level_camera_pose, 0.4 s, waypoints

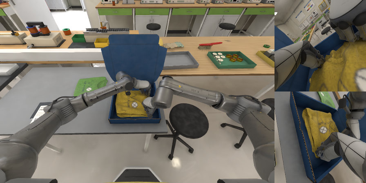R 81 597 343, 24 97 -7, -62 21 76, 0, tips 19 51 132, 27 55 136, 5 44 130, -11 52 131. L 70 604 498, 23 97 9, -96 24 -16, 0, tips 19 -54 132, 28 -56 136, 5 -40 129, -11 -52 132. Base. Head 0 49. Camera 623, 0 75 66, 100 0 0
R520649336524597493438521576000t500500500i500500500m500500500r500500500 L518651375523597509404524484000t500500500i500500500m500500500r500500500 B500500500 E500500

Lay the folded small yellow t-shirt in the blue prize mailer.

R520650334524596490438523575000t504533480i491474486m500499499 L518652378522597510404523484000t504468479i490526486m500501500r500499500
